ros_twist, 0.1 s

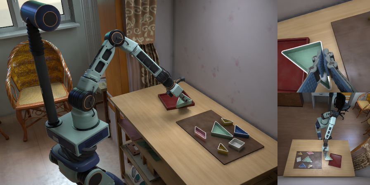R 644 -237 101, 59 -24 -77, -37 -93 0, 2. Base. Camera -702 -1068 1009, 65 60 -47, 66 -75 -5

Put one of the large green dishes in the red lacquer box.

twist: {linear: {x: 0.057, y: 0.165, z: -0.010}, angular: {x: 0.05, y: -0.01, z: 0.67}}
gripper: {position: 0.000}
cmd_vel: {linear: {x: 0.000, y: 0.000}, angular: {z: 0.00}}
